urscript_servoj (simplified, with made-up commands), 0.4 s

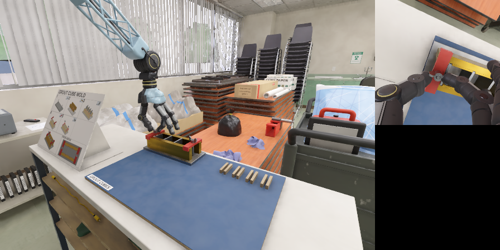R joints -40 49 -23 87 20 47 71, 753 308 966, 2 -3 -100, 49 -87 4, 20, tips 0 -22 175, 30 96 176, 0 21 178, -30 96 176. Torso joints 581. Camera 338 -356 1220, 65 70 -31, 73 -68 -2
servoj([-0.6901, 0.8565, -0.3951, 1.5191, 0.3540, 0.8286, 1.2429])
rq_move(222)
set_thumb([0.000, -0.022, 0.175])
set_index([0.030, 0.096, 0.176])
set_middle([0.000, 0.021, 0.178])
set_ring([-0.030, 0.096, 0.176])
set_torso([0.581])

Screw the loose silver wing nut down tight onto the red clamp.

servoj([-0.6775, 0.8487, -0.3742, 1.5267, 0.3349, 0.8173, 1.1753])
rq_move(147)
set_thumb([0.000, -0.046, 0.176])
set_index([0.030, 0.123, 0.159])
set_middle([0.000, 0.046, 0.178])
set_ring([-0.030, 0.120, 0.161])
